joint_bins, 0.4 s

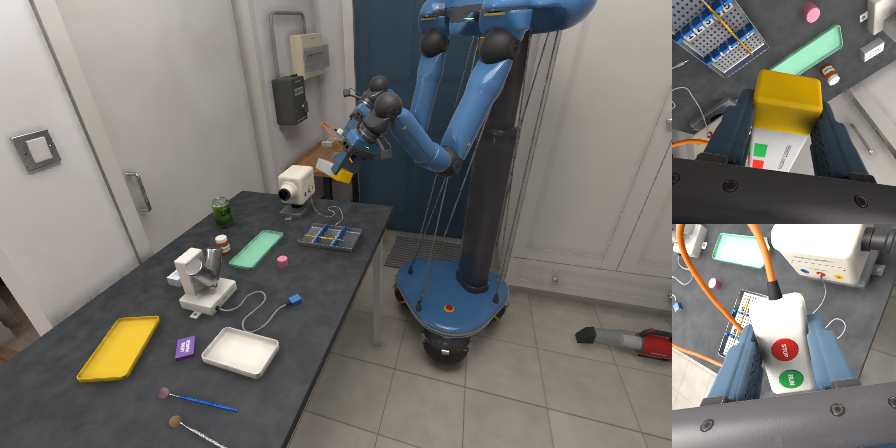R joints -25 7 135 -5 -97 -149, 510 -38 1108, 68 22 -69, -2 -95 -32, 39. L joints 18 23 115 22 -107 -79, 598 300 1094, 55 -20 -81, 82 34 47, 47. Torso joints 722. Base. Camera 804 1254 1471, -16 -86 -49, -98 21 -6

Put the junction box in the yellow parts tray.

128 128 128 128 128 128 2 128 128 128 128 128 128 103 128 123 140 123
